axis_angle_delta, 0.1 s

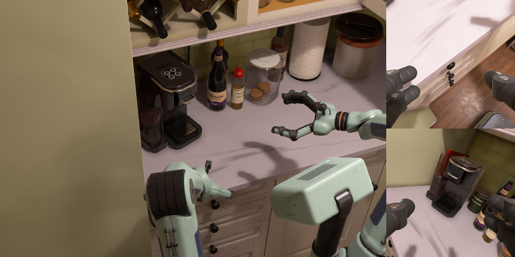R 597 -302 308, 74 63 -23, 67 -67 31, 100, tips 0 -62 177, 15 60 178, -15 60 178. L 563 -26 88, 45 -39 -80, -63 -77 2, 92, tips 0 58 177, 15 -56 178, -15 -56 178. Camera -493 481 1493, 67 -28 -69, -39 -92 0

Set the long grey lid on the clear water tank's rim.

right position: 0.0 0.0 0.0; gripper: 10.0; thumb: 0.0 0.0 0.0; index: 0.0 0.0 0.0; middle: 0.0 0.0 0.0
left position: 4.7 1.0 1.1; rotation: 0.00 -0.66 0.75 10.3; gripper: 9.2; thumb: 0.0 0.0 0.0; index: 0.0 0.0 0.0; middle: 0.0 0.0 0.0
